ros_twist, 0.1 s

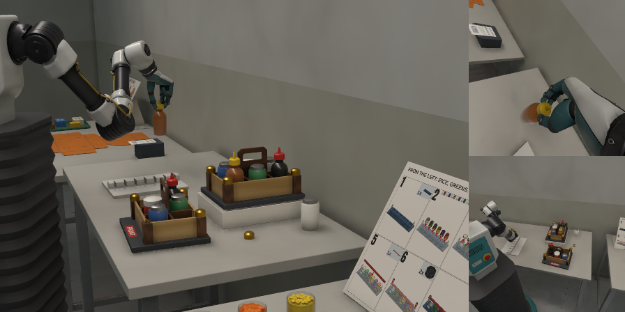R 491 -399 1095, 1 0 -100, 86 -50 1, 23, tips 15 25 124, 24 62 126, 6 64 125, -9 40 60, -20 37 58. Base. Camera -1770 -944 1431, 97 12 -23, 12 -99 -2

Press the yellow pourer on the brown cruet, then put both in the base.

twist: {linear: {x: -0.007, y: 0.024, z: 0.017}, angular: {x: 0.00, y: 0.00, z: 0.00}}
gripper: {position: 0.008}
thumb: {thumb_x: 0.000, thumb_y: 0.000, thumb_z: 0.000}
index: {index_x: 0.000, index_y: 0.000, index_z: 0.000}
middle: {middle_x: 0.000, middle_y: 0.000, middle_z: 0.000}
ring: {ring_x: 0.000, ring_y: 0.000, ring_z: 0.000}
little: {little_x: 0.000, little_y: 0.000, little_z: 0.000}
cmd_vel: {linear: {x: 0.000, y: 0.000}, angular: {z: 0.00}}
